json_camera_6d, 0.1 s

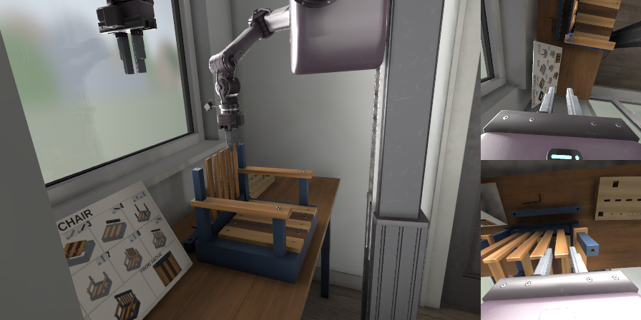R -26 -49 1012, 8 95 29, 40 -29 87, 34. L -228 -199 609, 7 95 29, 93 4 -36, 22. Base. Camera 546, -7 -96 -29
{"right": {"position": [-0.026, -0.049, 1.012], "rotation": [-0.913, -0.045, 0.405, 0.400, -0.294, 0.868], "gripper": 0.034}, "left": {"position": [-0.228, -0.199, 0.609], "rotation": [0.357, -0.295, 0.886, 0.931, 0.041, -0.361], "gripper": 0.022}, "base": [0.000, 0.000, 0.000]}

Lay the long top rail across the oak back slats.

{"right": {"position": [-0.028, -0.066, 1.008], "rotation": [-0.911, -0.046, 0.409, 0.403, -0.293, 0.867], "gripper": 0.034}, "left": {"position": [-0.228, -0.199, 0.609], "rotation": [0.357, -0.296, 0.886, 0.932, 0.041, -0.361], "gripper": 0.023}, "base": [0.000, 0.000, 0.000]}
